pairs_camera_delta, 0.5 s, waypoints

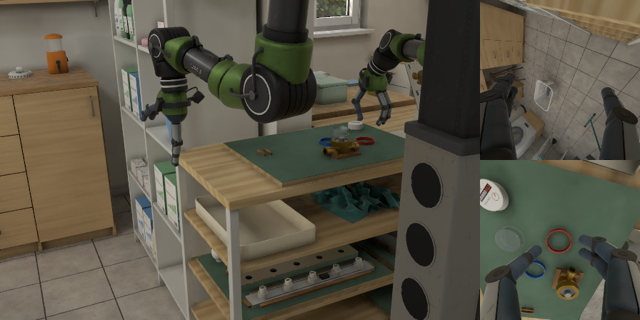R 402 -129 1547, 3 94 33, 67 23 -71, 57, tips 0 -37 146, 12 37 146, -12 36 146. L -189 -55 1212, -33 64 70, 51 74 -44, 126, tips 0 75 145, 12 -74 147, -12 -74 147. Base. Camera 1360, -3 -94 -34

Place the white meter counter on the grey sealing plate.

R: position x=+0 y=-1 z=-2 rotation rx=+0.1 ry=+0.0 rz=-0.1 grip=+1 thumb thumb_x=+0 thumb_y=+0 thumb_z=+0 index index_x=+0 index_y=+1 index_z=+0 middle middle_x=+0 middle_y=+0 middle_z=+0 | L: position x=+0 y=+0 z=-1 rotation rx=+0.1 ry=+0.0 rz=-0.1 | base forward=+41 left=-52 turn_left=+3.3
